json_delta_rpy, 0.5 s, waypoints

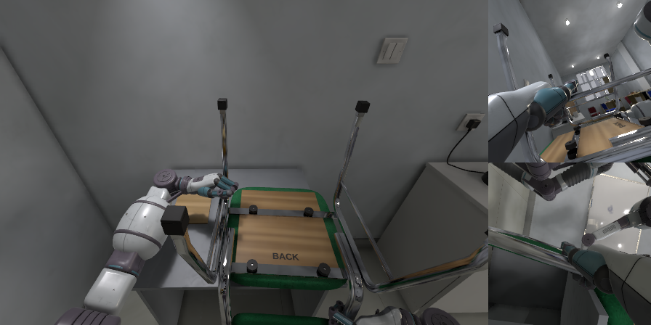R 498 -273 673, 75 57 -34, -53 82 21, 0, tips 83 118 98, 32 72 109, 7 61 95. L 718 36 877, -25 -79 -57, -8 60 -80, 0, tips 83 -118 99, 32 -62 90, 7 -62 93. Base. Head 0 35. Camera 228 0 1397, 81 0 -58, 0 -100 0

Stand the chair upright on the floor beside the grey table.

{"right": {"position": {"x": -1.1, "y": 0.9, "z": 0.5}, "rotation": {"roll": 0.0, "pitch": -0.1, "yaw": 0.0}, "thumb": {"thumb_x": -7.3, "thumb_y": 3.3, "thumb_z": -0.9}, "index": {"index_x": 0.0, "index_y": -5.5, "index_z": -7.6}, "middle": {"middle_x": 0.0, "middle_y": -1.3, "middle_z": -7.9}}, "left": {"position": {"x": -0.4, "y": 0.1, "z": 0.3}, "thumb": {"thumb_x": -8.8, "thumb_y": -4.3, "thumb_z": -1.7}, "index": {"index_x": 0.7, "index_y": -0.1, "index_z": -7.3}, "middle": {"middle_x": 0.0, "middle_y": 0.2, "middle_z": -7.8}}, "base": {"forward": 0.1, "left": 0.0, "turn_left": 0.0}}
